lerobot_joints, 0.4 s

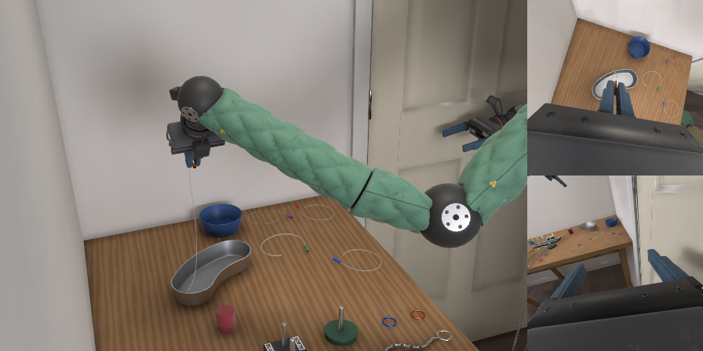R joints -43 8 11 131 85 -35 105, 414 -256 160, 84 50 -19, 51 -86 0, 110. L joints 42 29 -7 78 56 -94 135, 949 433 351, 35 -44 -83, -79 -62 0, 6. Torso joints 887. Camera 422 1542 897, 28 -85 -44, -95 -30 -4
{"right_j1.pos": -42.6, "right_j2.pos": 8.5, "right_j3.pos": 11.3, "right_j4.pos": 131.1, "right_j5.pos": 85.5, "right_j6.pos": -34.9, "right_j7.pos": 105.1, "right_grip.pos": 100, "left_j1.pos": 41.6, "left_j2.pos": 29.2, "left_j3.pos": -6.7, "left_j4.pos": 77.6, "left_j5.pos": 56.1, "left_j6.pos": -94.0, "left_j7.pos": 135.3, "left_grip.pos": 6, "t1.pos": 886.6}

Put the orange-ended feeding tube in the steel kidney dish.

{"right_j1.pos": -42.6, "right_j2.pos": 8.4, "right_j3.pos": 11.3, "right_j4.pos": 131.2, "right_j5.pos": 85.5, "right_j6.pos": -34.8, "right_j7.pos": 105.0, "right_grip.pos": 100, "left_j1.pos": 37.4, "left_j2.pos": 28.2, "left_j3.pos": -7.5, "left_j4.pos": 76.0, "left_j5.pos": 55.2, "left_j6.pos": -88.5, "left_j7.pos": 132.8, "left_grip.pos": 5, "t1.pos": 886.5}
